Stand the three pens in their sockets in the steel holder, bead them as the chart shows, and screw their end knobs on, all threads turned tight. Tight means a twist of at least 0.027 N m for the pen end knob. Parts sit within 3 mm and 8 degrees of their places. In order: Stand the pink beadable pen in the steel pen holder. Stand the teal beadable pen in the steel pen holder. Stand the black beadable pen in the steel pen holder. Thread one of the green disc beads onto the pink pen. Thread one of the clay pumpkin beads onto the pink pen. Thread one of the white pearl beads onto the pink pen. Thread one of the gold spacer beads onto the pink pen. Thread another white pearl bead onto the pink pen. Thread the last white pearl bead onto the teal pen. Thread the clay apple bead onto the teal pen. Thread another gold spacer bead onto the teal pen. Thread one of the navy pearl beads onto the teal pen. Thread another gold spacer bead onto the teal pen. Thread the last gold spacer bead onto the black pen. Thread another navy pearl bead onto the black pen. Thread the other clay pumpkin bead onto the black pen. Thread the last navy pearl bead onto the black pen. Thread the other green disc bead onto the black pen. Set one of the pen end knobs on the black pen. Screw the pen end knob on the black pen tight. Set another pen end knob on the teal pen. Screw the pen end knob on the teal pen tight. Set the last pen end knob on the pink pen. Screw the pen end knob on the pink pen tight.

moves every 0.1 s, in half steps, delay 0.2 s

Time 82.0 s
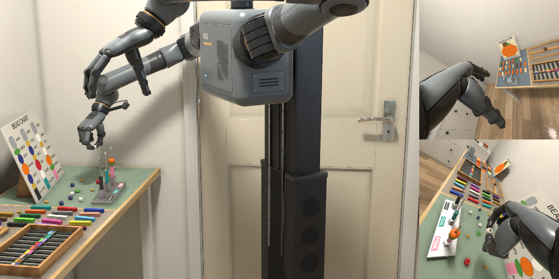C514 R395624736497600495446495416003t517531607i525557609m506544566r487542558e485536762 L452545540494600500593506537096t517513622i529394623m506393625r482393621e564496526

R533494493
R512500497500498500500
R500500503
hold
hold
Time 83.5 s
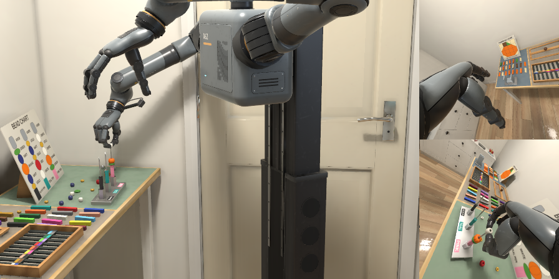C514 R409624734498600495450494414003t517531607i525557609m506544566r487542558e495532764 L452545540494600500593506537096t517513622i529394623m506393625r482393621e564496526

R500532500
R500538500 L500500500
R500528500
R500514500
R500506500
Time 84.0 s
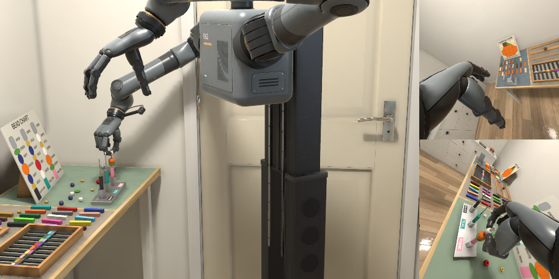C514 R409632733498600495450494414003t517531607i525557609m506544566r487542558e493537763 L452545540494600500593506537096t517513622i529394623m506393625r482393621e564496526

hold
hold
hold
Rt500502499i500498499
Rt500501500i500499500
Rt500499500i500501500
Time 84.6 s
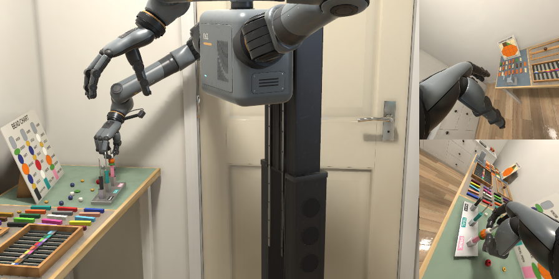C514 R409634734498600495450494414003t517531607i525557609m506544566r487542558e493539763 L452545540494600500593506537096t517513622i529394623m506393625r482393621e564496526

Rt500498500i500502500
Rt500497500i500503500
Rt500497500i500503499
Rt501497500i501506500m500500503r500499503
R502500501t500499500m500500506r500499505
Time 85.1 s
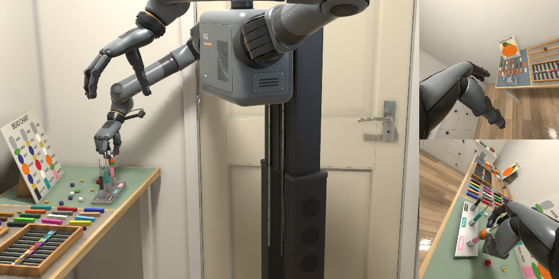C514 R409634734498600495450494414007t517528607i525560609m506544566r487542558e493539763 L452545540494600500593506537096t517513622i529394623m506393625r482393621e564496526

R500500500i500503500m500500506r500499505
R500498500t500501500m500500506r500499505
R500486500r500499504e500486503
R501466498e503472505
R497450498i500501500m500500501e503466505
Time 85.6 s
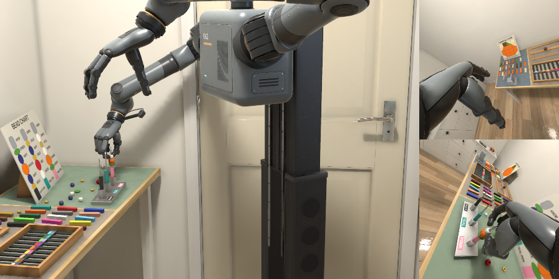C514 R409633734498600495450495414011t517527607i526565609m506544573r487540564e493539763 L452545540494600500593506537096t517513622i529394623m506393625r482393621e564496526

R494440498e506464505
R478458493498496499500i500500501e484482500
R451502484498492499500i500499500
R437540483500490500500i500499500
R442562487500490500500i500500499
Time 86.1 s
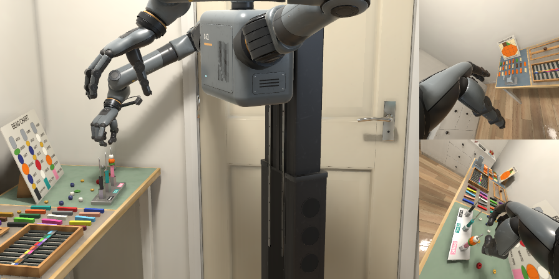C514 R405622732498600495451494413011t517527607i526566609m506544575r487540566e493531764 L453545540494600500593506537096t517513622i529394623m506393625r482393621e564497526

R454574487500488500500i500501500
R467580489500488500500
R478576493502490501500
R483568492500492503500
R488554493500494503500t500499500
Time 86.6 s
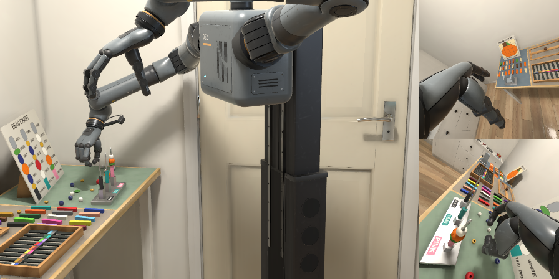C514 R392641729500600494461494408011t517528607i526566609m506544575r487540566e477550757 L452545540494600500593506537096t517513622i529394623m506393625r482393621e564497526

R491540495502496501500
R496522499
R500508500
R502502501
hold
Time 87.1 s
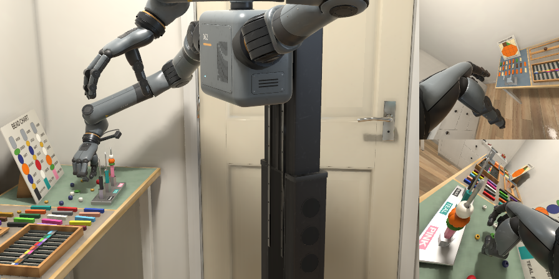C514 R389652728499600494465494406011t517527607i526566609m506544575r487540566e471561750 L452545540494600500593506537096t517513622i529394623m506393625r482393621e564497526

hold
R503514500
R507528501e495510491
R508534499
R504532498
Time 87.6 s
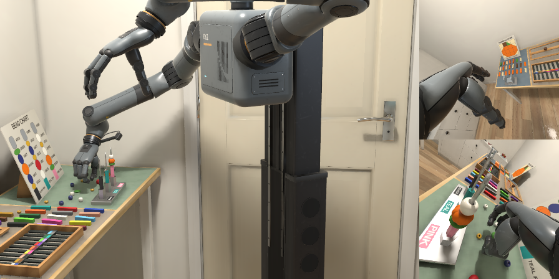C514 R390655728499600495465495406011t517527607i526566609m506544575r487540566e471562749 L452545540494600500593506537096t517513622i529394623m506393625r482393621e564497526

R504528498
R501518498
R500510500
R500506500
hold
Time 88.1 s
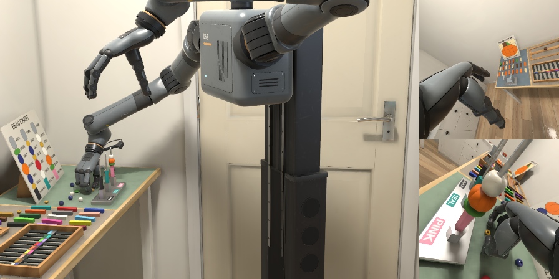C514 R391662727499600495465494406011t517527607i526566609m506544575r487540566e469566745 L452545540494600500593506537096t517513622i529394623m506393625r482393621e564496526

hold
Rt500502500i500497500
Rt500505500i499495500
hold
Ri499495500
Ri499495500
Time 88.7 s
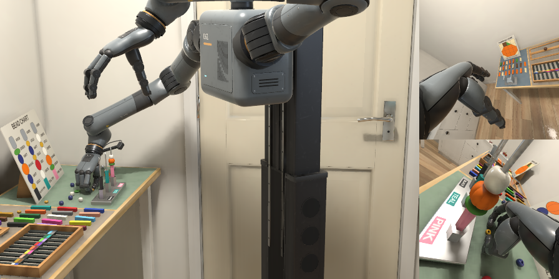C514 R391662727499600495465495406007t517529607i525562609m506544575r487540566e469566745 L452545540494600500593506537096t517513622i529394623m506393625r482393621e564496526

Rt500501500i499495500
Rt500501500i499495500
Rt500499500i500499500
Rt501501499i500498498m500500499
Rt501503498i500498497m500500497r500500497
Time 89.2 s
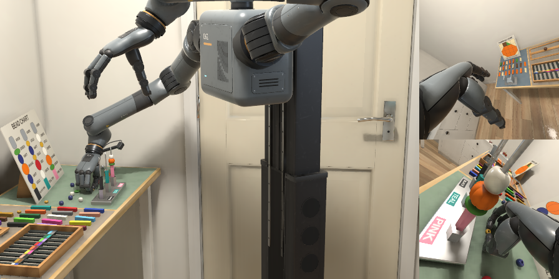C514 R391662727499600495465495406002t517532608i525556610m506544575r487540566e469566745 L452545540494600500593506537096t517513622i529394623m506393625r482393621e564496526

Ri500498498
R502500501t501504499i500496499m500500497r500500497
Rt500504499m500500497r500500497
R498500499m500500497r500500497
Rm500500497
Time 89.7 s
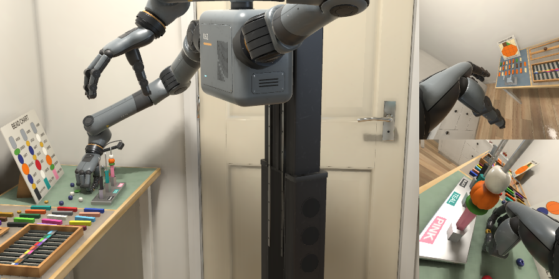C514 R391662728499600495465495406001t518532607i525556609m506544571r487540563e469566745 L452545540494600500593506537096t517513622i529394623m506393625r482393621e564496526

R500498500m500500497r500501498
R500490500
R500476500m500500497r500501498
R503454502
R508434503
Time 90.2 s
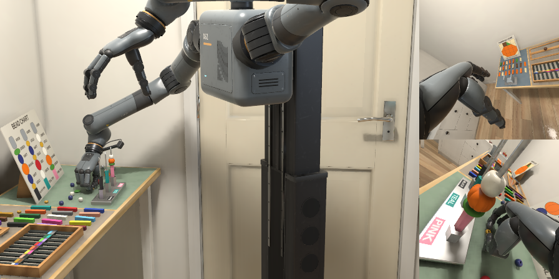C514 R391661727499600495465495406001t517532607i525555609m506544567r487541560e469566745 L452545540494600500593506537096t517513622i529394623m506393625r482393621e564496526

R513416506e525438546
R518406507e528426545
R521400506e529422541
R528402507e531422535
R537410511e540420530
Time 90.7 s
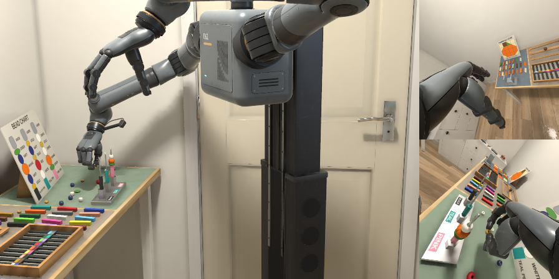C514 R394642729498600495465495406001t517532607i525555609m506544565r487541558e476552756 L452545540494600500593506537096t517513622i529394623m506393625r482393621e564496526

R543422514e541428522
R546448513e542450515
R542476515e537476509
R524492511e522490505
R506498505
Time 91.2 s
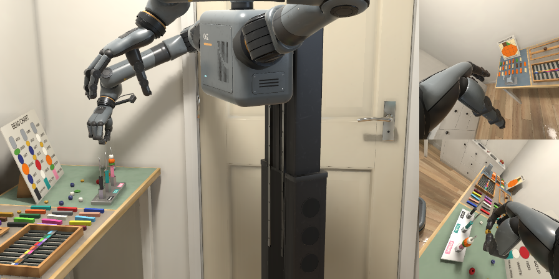C514 R405620732498600495465495406001t517532607i525555609m506544565r487541558e487531763 L452545540494600500593506537096t517513622i529394623m506393625r482393621e564496526

hold
hold
R508508503
R515514507
R513516506
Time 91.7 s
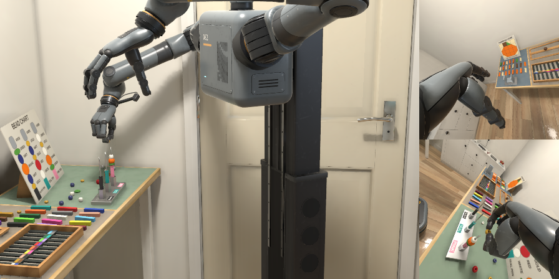C514 R407619733499600495465494406001t517532607i525555609m506544565r487541558e490530764 L452545540494600500593506537096t517513622i529394623m506393625r482393621e564497526

R506516502
R498514499
R497510498
R497508498
R500512500 L500500500
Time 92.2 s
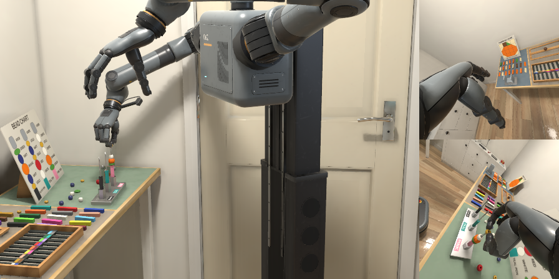C514 R409623733499600494465494406001t517532607i525555609m506544565r487541558e491532764 L452545540494600500593506537096t517513622i529394623m506393625r482393621e564497526

R500516500
R500520500
R501524498 L500500500
R500522497
R498514499
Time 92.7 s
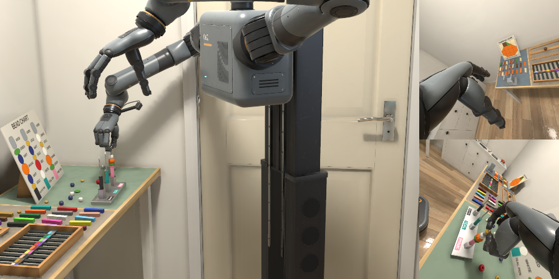C514 R409628733499600495465494406001t517532607i525555609m506544565r487541558e490535763 L452545540494600500593506537096t517513622i529394623m506393625r482393621e564497526

hold
hold
hold
Rt501502500i500498499
Rt499500500i500499500
Rt500499500i500501500
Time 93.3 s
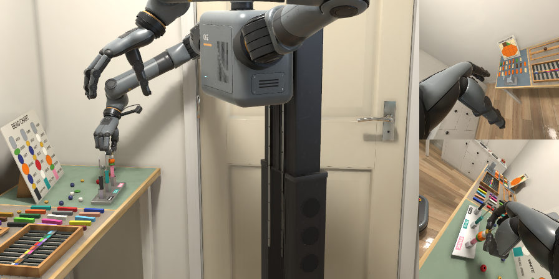C514 R409630733499600495465494406001t517532607i525555609m506544565r487541558e489537763 L452545540494600500593506537096t517513622i529394623m506393625r482393621e564497526

Rt500498500i500502500
Rt500497500i500503500
Rt500497500i500503500
Rt501496500i501507500m500500504r500499503
Rt501499500m500500506r500499505
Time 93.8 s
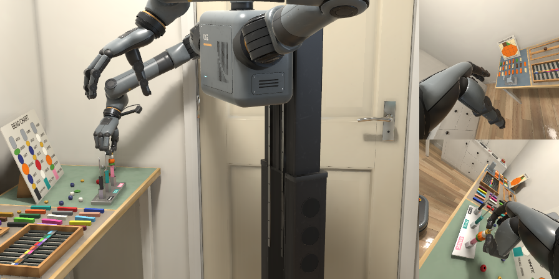C514 R408630733499600495465494406004t516530607i525558609m506544565r487541558e489537763 L452545540494600500593506537096t517513622i529394623m506393625r482393621e564497526

Rm500499507r500499506
Rm500500506r500500505
R502486501e499486502
R502462501r500500502e502472504
R493450489500498500500t500497500i500502499m500500501e498470503
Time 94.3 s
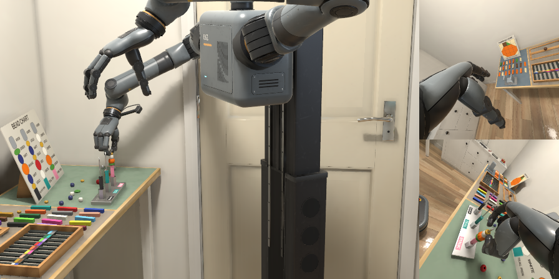C514 R409630733499600495465494406009t517528607i526564609m506543573r487540565e489537763 L452545540494600500593506537096t517513622i529394623m506393625r482393621e564497526

R479450465500494500500m500500501r500500501e480476499
R464466446500488500500i500502500e457486494
R453494434498486499500
R448518430498484499500
R451536433500484500500
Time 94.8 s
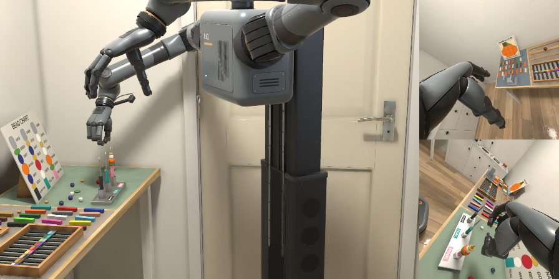C514 R403619725499600494471494404013t517526607i526566609m506543575r487540567e485531763 L453545540494600500593506537096t517513622i529394623m506393625r482393621e564496526

R457548438502484501500
R462558445499484502500
R467568451499482502500
R471578456502482501500
R477576464502486501500
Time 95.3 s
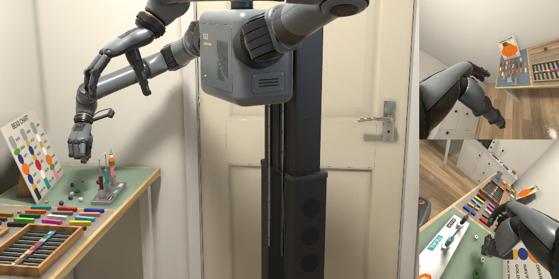C514 R391632708501600494487494401013t517526607i526566609m506543575r487540567e469547755 L452545540494600500593506537096t517513622i529394623m506393625r482393621e564496526

R484568472499488502500
R489554481500492503500
R492536488502496501500
R495520496
R498508499
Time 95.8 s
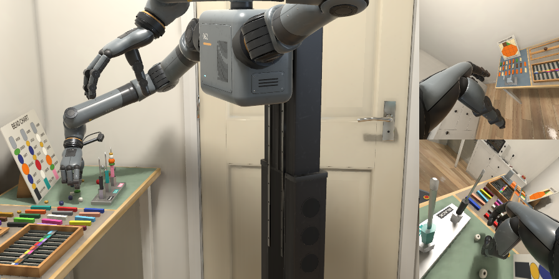C514 R386651699501600494499494400013t517526607i526566609m506543575r487540567e459563741 L452545540494600500593506537096t517513622i529394623m506393625r482393621e564496526

hold
R502500501
hold
R502508501
R506522499
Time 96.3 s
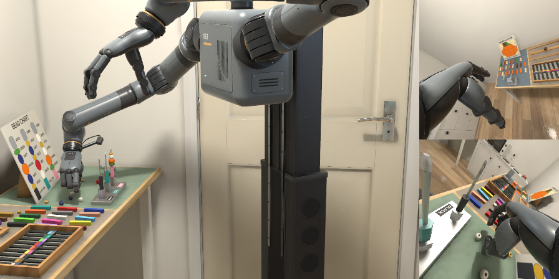C514 R385653699501600495499495400013t517526607i526566609m506543575r487540567e458565739 L452545540494600500593506537096t517513622i529394623m506393625r482393621e564496526

R507532501
R506534502
R506530499
R503522500
R501514498
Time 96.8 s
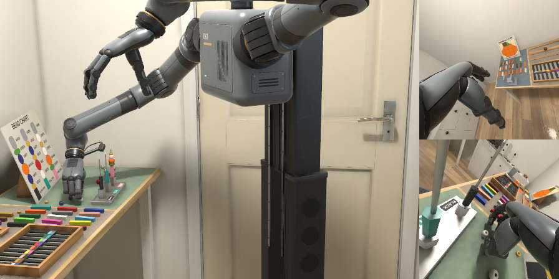C514 R387660699502600495499495400013t517526607i526566609m506543575r487540567e458568736 L452545540494600500593506537096t517513622i529394623m506393625r482393621e564496526

R500508500
hold
R500502500
Rt500502501i500497500
Rt500504501i499495500
hold
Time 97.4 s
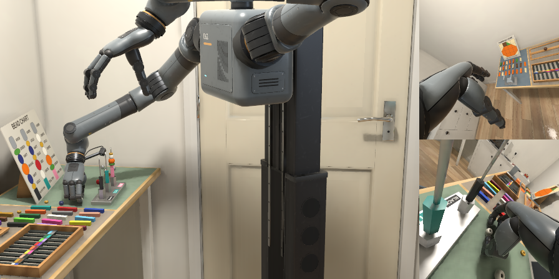C514 R387663699501600495499495400013t517526607i526566609m506543575r487540567e457569734 L452545540494600500593506537096t517513622i529394623m506393625r482393621e564496526

Rt500504500i499495500
R500502500i499495500
Rt500502500i499495500
Rt500498500i500499500
Rt500500499i500498498m500500499r500500499
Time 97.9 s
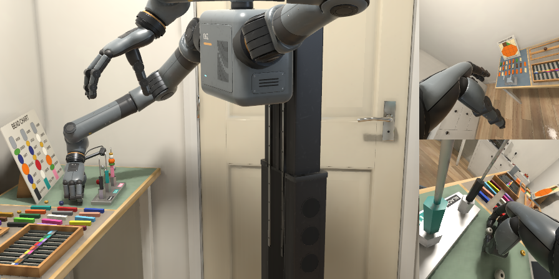C514 R387662699501600495499495400005t517530608i525559609m506543575r487540567e457569734 L452545540494600500593506537096t517513622i529394623m506393625r482393621e564496526

Rt501502499i500497498m500500497r500500497
hold
Rt501504499i500497499m500500497r500500497
Rt500504499i500496499m500500497r500500497
Rm500500497r500500497
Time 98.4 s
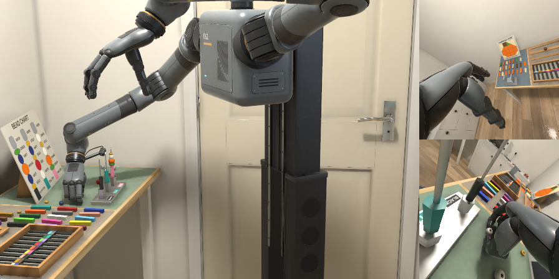C514 R387663699501600495499495400004t517530607i525558609m506544572r487540564e457569734 L452545540494600500593506537096t517513622i529394623m506393625r482393621e564496526

R500500500t500504499m500500497r500500497
Rm500500497r500500497
R500494500
R500484500m500500497r500501498e500488513
R500470503e504480524
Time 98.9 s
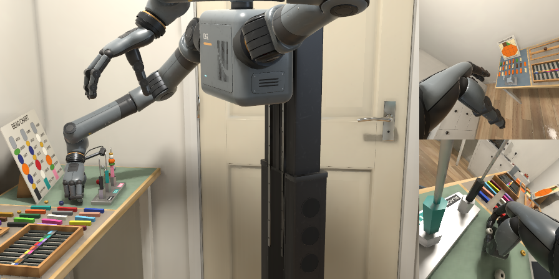C514 R387662699501600495499495400004t517530607i525557609m506544568r487540559e457569734 L452545540494600500593506537096t517513622i529394623m506393625r482393621e564496526

R502456507e511474532
R510440513
R515424522
R519416531
R523416536
